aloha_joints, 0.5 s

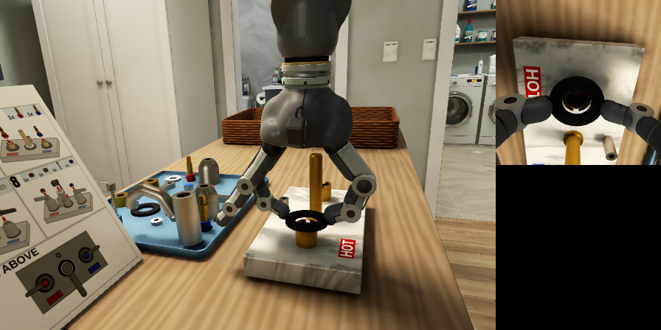R joints 7 21 26 132 -29 34 19, 453 114 913, 1 0 -100, 99 12 1, 46, tips 0 -37 159, 30 110 169, 0 32 161, -30 110 169. Torso joints 778. Base. Camera 328 537 1117, 43 -86 -28, -90 -43 -5
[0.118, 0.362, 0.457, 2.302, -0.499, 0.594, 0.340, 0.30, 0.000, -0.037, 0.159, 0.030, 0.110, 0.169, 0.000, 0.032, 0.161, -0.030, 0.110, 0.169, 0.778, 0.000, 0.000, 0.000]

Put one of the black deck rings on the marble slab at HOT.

[0.111, 0.366, 0.448, 2.306, -0.502, 0.578, 0.359, 0.21, 0.000, -0.033, 0.158, 0.030, 0.111, 0.168, 0.000, 0.027, 0.158, -0.030, 0.111, 0.169, 0.778, 0.000, 0.000, 0.000]
